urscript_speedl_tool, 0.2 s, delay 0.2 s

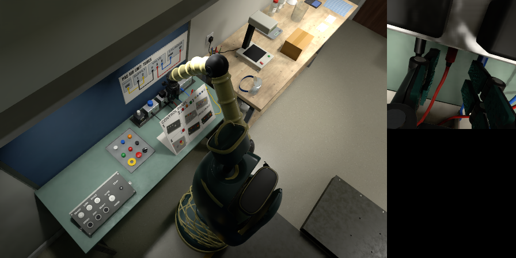R -29 1521 1099, 1 100 -2, 68 0 74, 43. Base. Camera 1603, 7 87 49, 100 -8 0

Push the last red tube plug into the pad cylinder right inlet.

speedl(in_tool([-0.017, 0.162, -0.032, 0.01, 0.01, 1.08]), a=5)
rq_move(158)
set_base([0.000, 0.000, 0.00])
